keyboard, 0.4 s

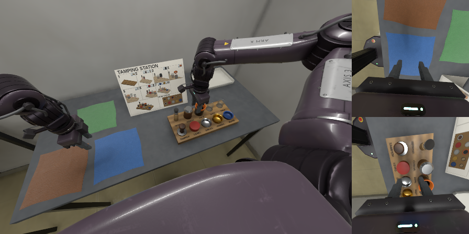R 107 470 401, 1 100 0, -35 0 94, 46. L -375 471 207, 0 100 0, -35 0 94, 45. Base. Camera 658, 0 81 58, 100 0 0

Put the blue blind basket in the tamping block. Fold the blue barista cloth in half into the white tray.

B -10 100 0.4
